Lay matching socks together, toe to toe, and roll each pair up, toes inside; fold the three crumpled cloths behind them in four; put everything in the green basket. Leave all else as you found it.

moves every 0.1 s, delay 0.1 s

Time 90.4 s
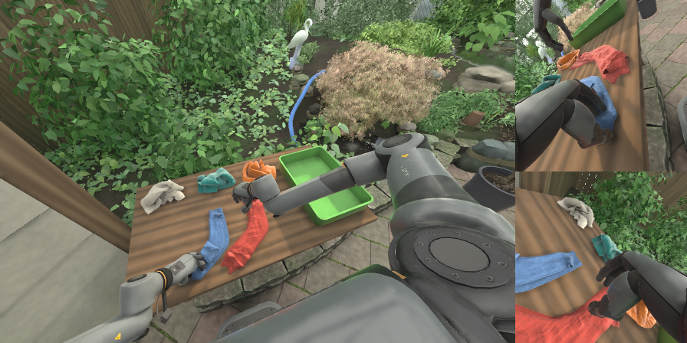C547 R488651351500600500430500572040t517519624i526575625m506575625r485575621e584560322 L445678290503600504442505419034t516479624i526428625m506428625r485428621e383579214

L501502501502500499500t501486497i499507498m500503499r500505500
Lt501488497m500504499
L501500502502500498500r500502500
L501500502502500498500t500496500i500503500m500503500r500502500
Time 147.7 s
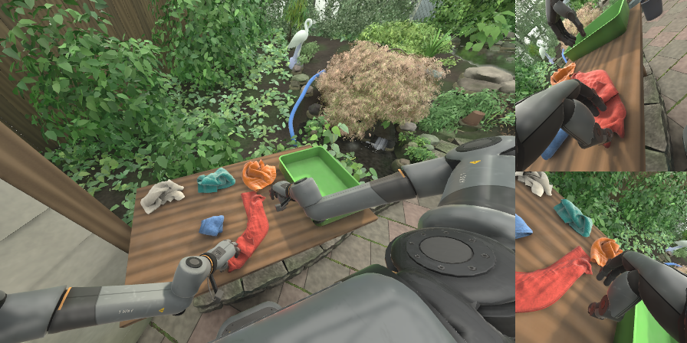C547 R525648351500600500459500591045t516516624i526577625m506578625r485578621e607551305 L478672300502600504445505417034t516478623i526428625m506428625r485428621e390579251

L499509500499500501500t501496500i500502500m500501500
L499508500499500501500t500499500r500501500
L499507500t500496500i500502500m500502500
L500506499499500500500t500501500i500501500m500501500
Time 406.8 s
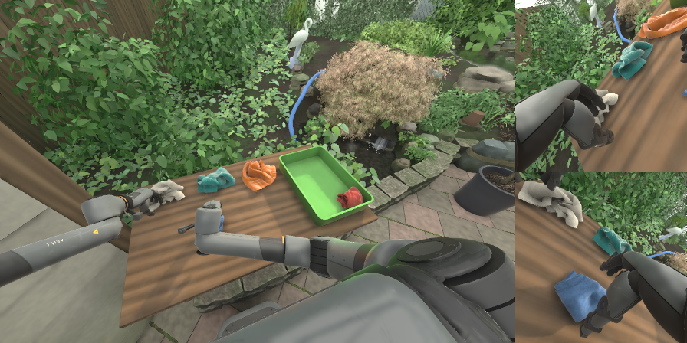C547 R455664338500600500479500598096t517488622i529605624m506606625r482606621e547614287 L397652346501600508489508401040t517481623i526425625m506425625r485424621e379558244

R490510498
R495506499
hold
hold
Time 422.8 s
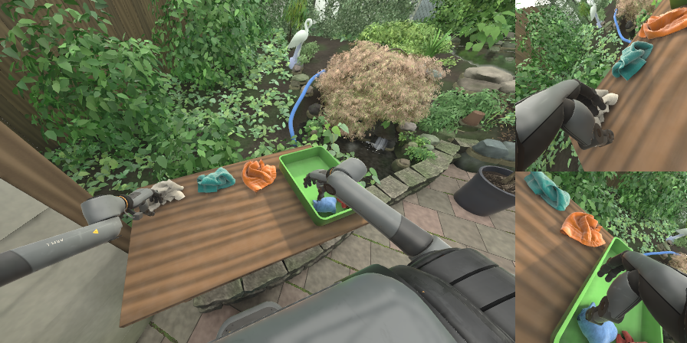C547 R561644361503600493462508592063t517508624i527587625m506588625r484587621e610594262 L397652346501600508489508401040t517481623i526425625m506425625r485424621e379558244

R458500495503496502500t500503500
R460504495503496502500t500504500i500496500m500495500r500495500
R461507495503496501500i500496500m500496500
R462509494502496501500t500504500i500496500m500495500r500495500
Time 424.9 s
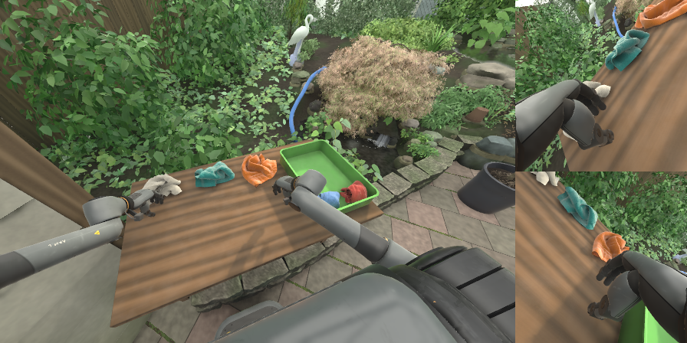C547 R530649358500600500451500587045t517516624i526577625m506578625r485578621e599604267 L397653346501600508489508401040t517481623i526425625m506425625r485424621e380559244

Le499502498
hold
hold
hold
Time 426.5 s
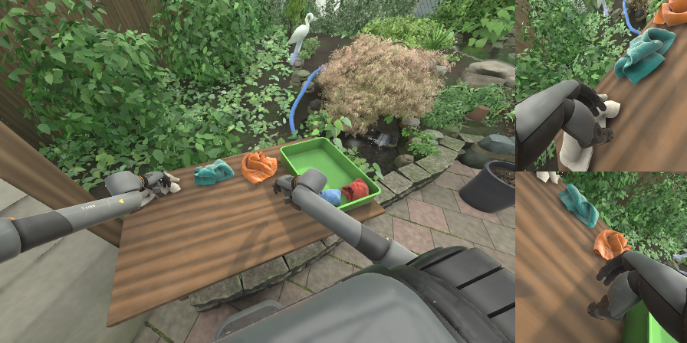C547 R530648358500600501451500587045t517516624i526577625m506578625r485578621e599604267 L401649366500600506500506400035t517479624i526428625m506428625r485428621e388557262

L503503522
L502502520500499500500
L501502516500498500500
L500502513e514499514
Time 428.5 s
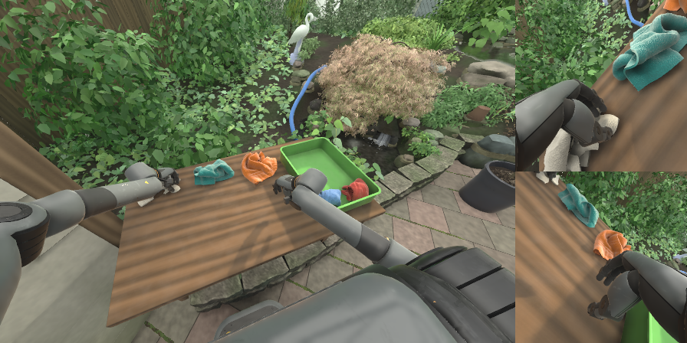C547 R530648358500600500451500587045t517516624i526577625m506578625r485578621e599604267 L404658378500600500503500400030t517476624i526430625m506430625r485430621e403561278

L500507500
L500507500r500498500
L500507500
L500507499
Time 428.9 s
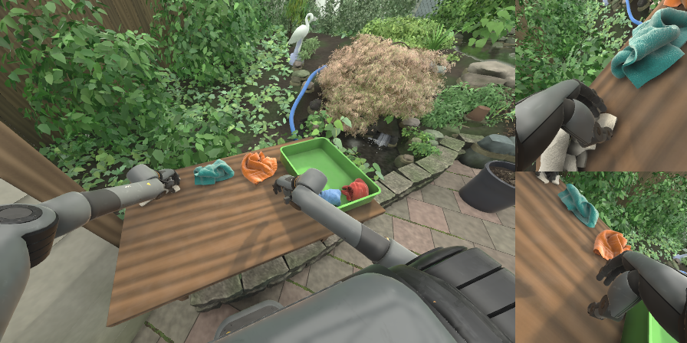C547 R530648358500600501451500587045t517516624i526577625m506578625r485578621e599604267 L403660379500600501503501400030t517476624i526430625m506430624r485431620e405563279

L500506499r500497501
hold
R499501501 Lr500496501
Lm500498501
Lt500498500i500503500m500501501r500499501
Lt501491498i500505499m500501500r500504501
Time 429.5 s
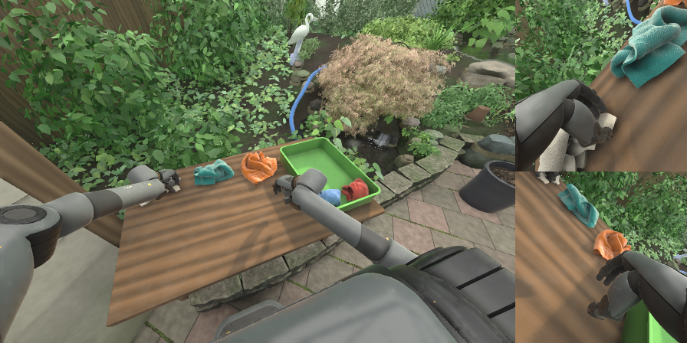C547 R530648358500600501451500587045t517516624i526577625m506578625r485578621e598604267 L403660379499600501503501400030t517476624i526430625m506431624r485431620e405564279

Lt502481495i499511497m500504498r500505501
Lt502476493i499513496m500507498r500505501
hold
Lt501489496i499507498m500506499r500503500
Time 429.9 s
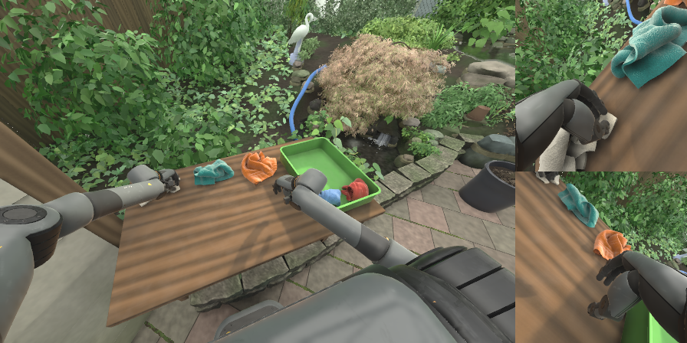C547 R530648358500600501451500587045t517516624i526577625m506578625r485578621e598604267 L403660379499600501503501400007t518460620i525440622m506434623r486435620e405564279

Lt501493498i500505499m500505499r500504500
Lt501493498i499507499r500504500
Lm500504499r500504501
Lt501492497i499509498m500504500r500504501
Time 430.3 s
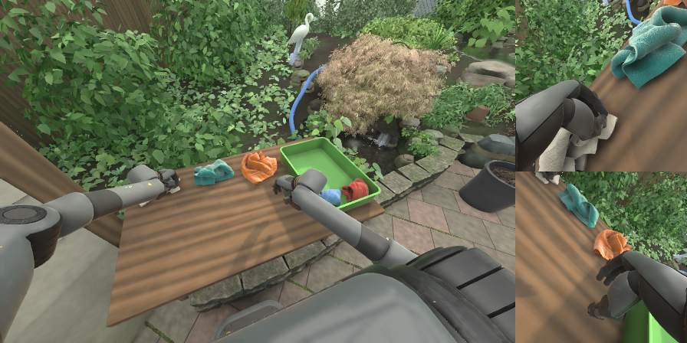C547 R530648358500600501451500587045t517516624i526577625m506578625r485578621e598604267 L403660379499600501503501400000t518453618i524443622m506441622r486438620e405564279

Lt501491496i499509497m500504500r500502499
Lt502490496i499510497r500503499
Lt502489496m500503500r500503499
Li499510496r500501500
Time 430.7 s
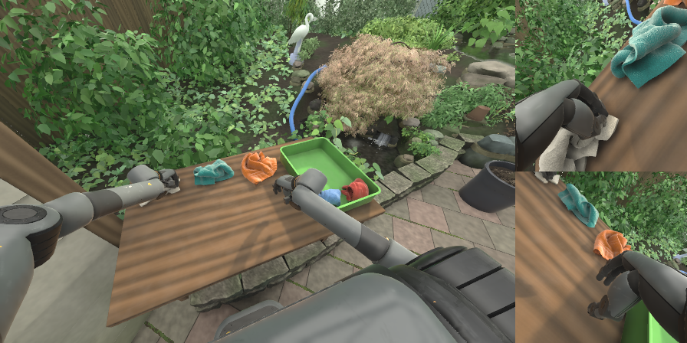C547 R530648358500600501451500587045t517516624i526577625m506578625r485578621e598604267 L403660379499600501503501400000t517452618i524444623m506445622r486441620e405564279

Lt502489495i499511496m500503500
Lt502488494i499512495m500503499
hold
Lt500509504i500499501m500498502r500499501
Lt500507504i500501501m500501502r500502502
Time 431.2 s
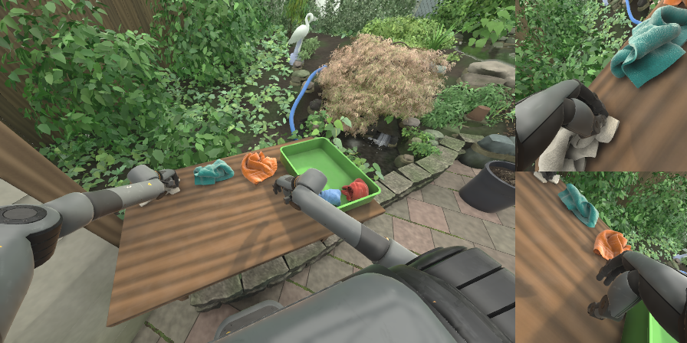C547 R530648358500600501451500587045t517516624i526577625m506578625r485578621e598604267 L403660379499600501503501400000t517452619i524444623m506446622r486442619e405564279

Lt500506504i500502501
Lt500501502i500504500m500502501r500503501
Lt500498501i500505500m500504501r500505500
Lt500496501i499505500r500505500
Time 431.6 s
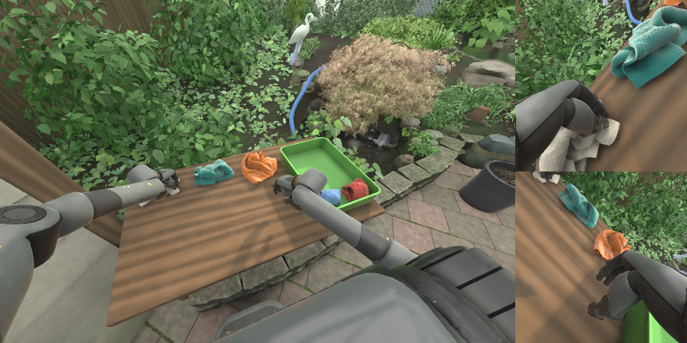C547 R530648358500600501451500587045t517516624i526577625m506578625r485578621e598604267 L403660379499600501503501400000t517459624i524445625m506448624r487444621e405564279

Lt500495500i499506499m500504500r500505500
Lt501492497m500502499r500501500
Lt502481493i499512496m500505498r500502499
Lt503472488i499516493m500508496r500504498
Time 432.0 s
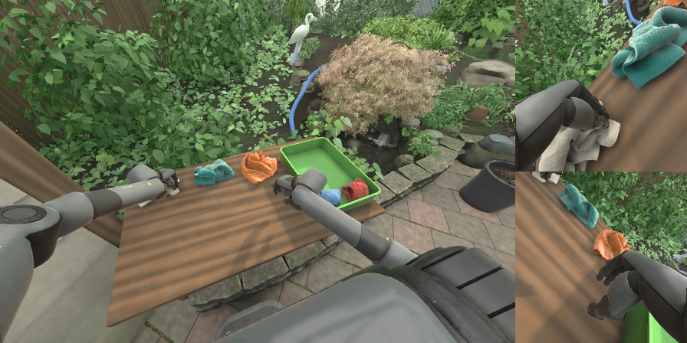C547 R530648358500600501451500587045t517516624i526577625m506578625r485578621e598604267 L403660379499600501503501400000t517458625i524448625m506451624r487447621e405564279

Lt504471487i499518492r500503499
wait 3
Lr500502499
hold
L500501500500500500500
hold
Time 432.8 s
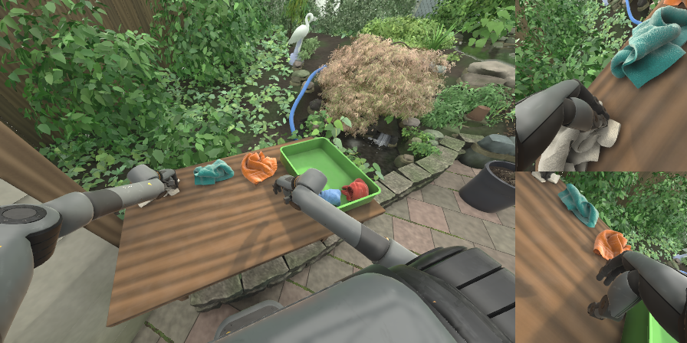C547 R530648358500600501451500587045t517516624i526577625m506578625r485578621e598604267 L403660379499600501503501400000t516456624i524449625m506451624r487448620e405564279

L499502500
hold
hold
hold
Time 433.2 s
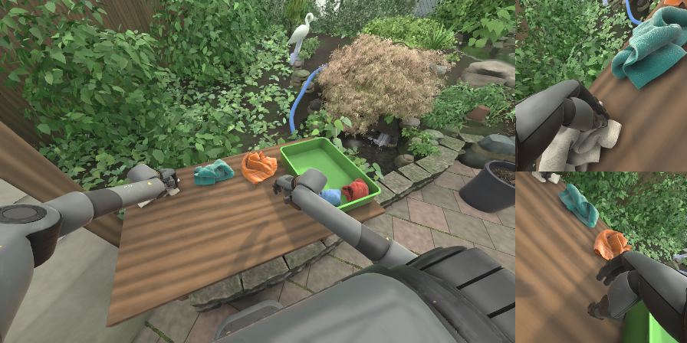C547 R530648358500600501451500587045t517516624i526577625m506578625r485578621e599604267 L403660380499600501503501400000t516456624i524449625m506451624r487449620e406564279

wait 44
L500502498
L500503498501499499500
L500504498502499499500
L500504497502499499500
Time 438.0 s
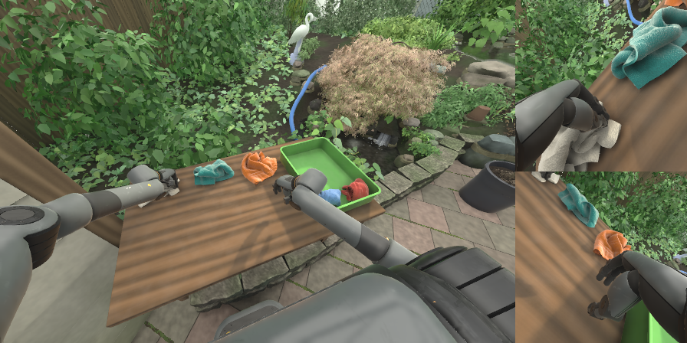C547 R530648358500600500451500587045t517516624i526577625m506578625r485578621e599604267 L403660379499600502503502400000t516456624i524449625m506451624r487449620e405564278

L501504495
L502504494500499499500
L504504491499499499500
L505504488499499499500
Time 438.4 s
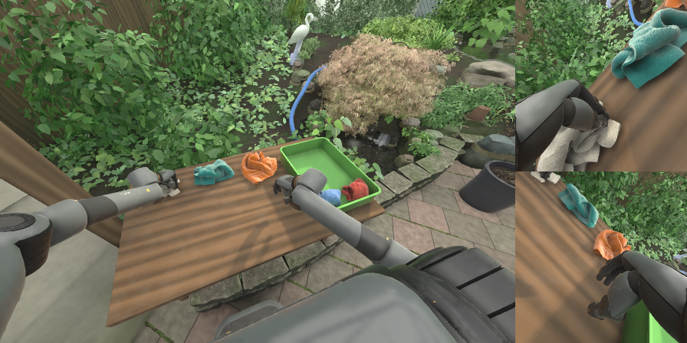C547 R530648358500600501451500587045t517516624i526577625m506578625r485578621e599604267 L404660378499600504504504400000t516456624i524449625m506451624r487449620e402566276

L506504486r500501500
L507504485500498499500
L508504484
L509504483
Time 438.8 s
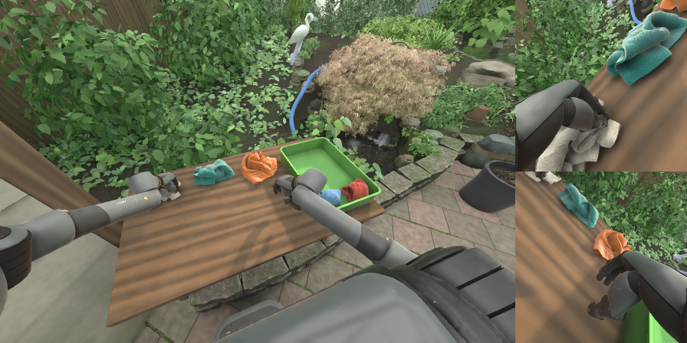C547 R530648358500600500451500587045t517516624i526577625m506578625r485578621e599604267 L407660373500600504506504400000t516456624i524449625m506451624r487449620e398567271

L510504483
L510504483499499499500
L509504484
L509504485
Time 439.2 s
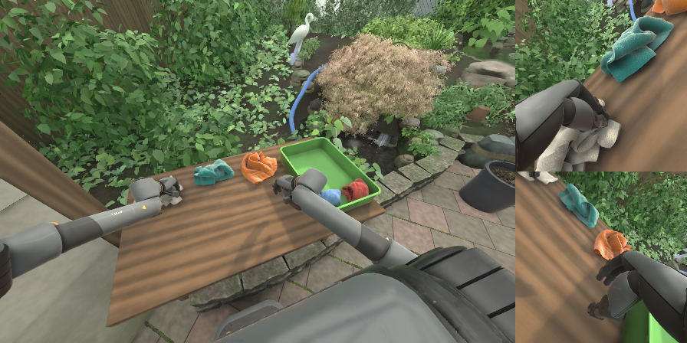C547 R530648358500600500451500587045t517516624i526577625m506578625r485578621e599604267 L410660366500600504507504400000t516456624i524449625m506451624r487449620e393568265

L510504486
L511504487
L512504488e497502495
L513504489e497501494
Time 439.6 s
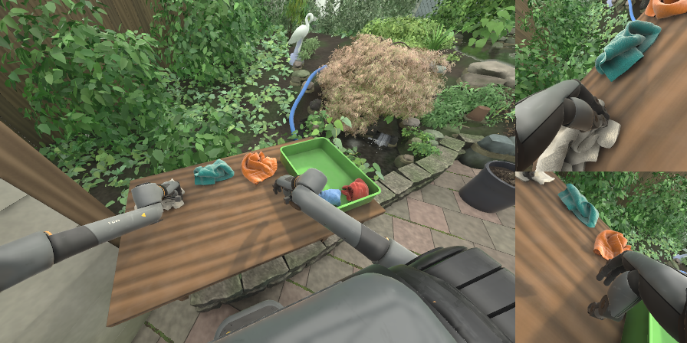C547 R530648358500600501451500587045t517516624i526577625m506578625r485578621e599604267 L415660361500600504507504400000t516456624i524449625m506451624r487449620e390569261

L515504489e498503495
L516504489e499504496
L517504490e500505497
L518504491e500505496
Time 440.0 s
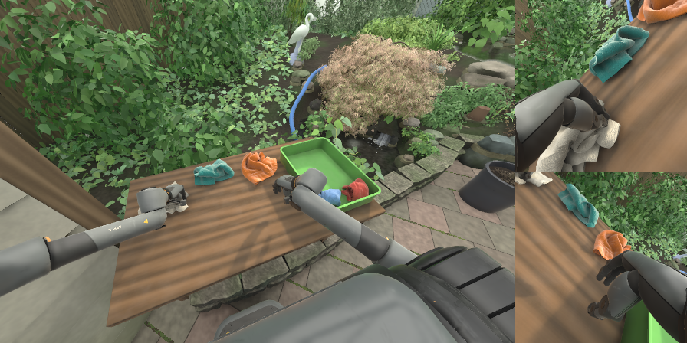C547 R530648358500600501451500587045t517516624i526577625m506578625r485578621e599604267 L420660357500600503507503400000t516456624i524449625m506451624r487449620e389570259

L518504492e501505498
L518504492e502505500
L518504492e502505500
L518504493
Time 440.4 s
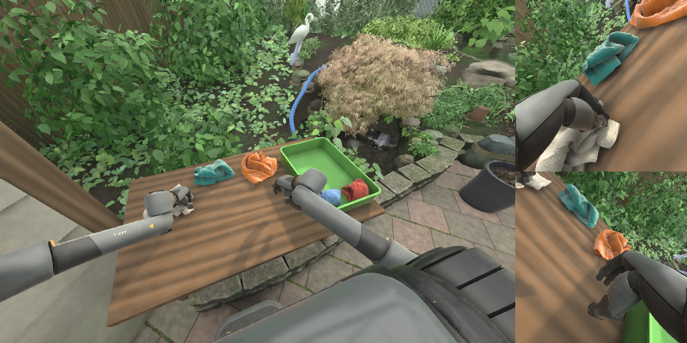C547 R530648358500600501451500587045t517516624i526577625m506578625r485578621e599604267 L428660354500600503507503400000t516456624i524449625m506451624r487450620e390571258

L519504493
L520504494
L520504494
L521504494
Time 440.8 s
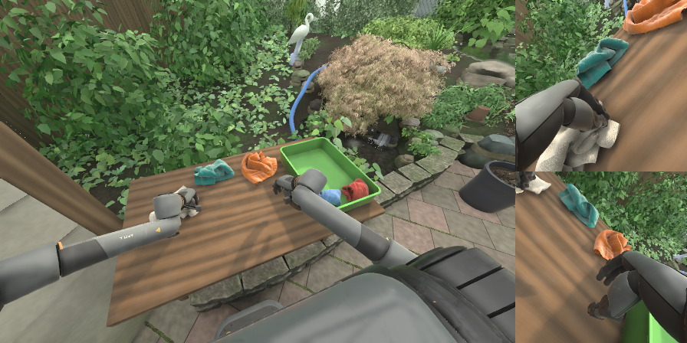C547 R530648358500600501451500587045t517516624i526577625m506578625r485578621e599604267 L435660352500600503507504400000t516456624i524449625m506451624r487450619e391573258

L523503495
L523503496
L522504496
L521503496e507505506
